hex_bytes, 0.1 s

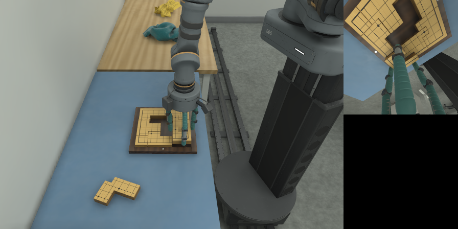R 41 646 626, 1 100 2, -8 -1 100, 76. Base. Camera 694, 0 67 74, 100 -1 0

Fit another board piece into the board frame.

8057F380E8008008007A4800800800
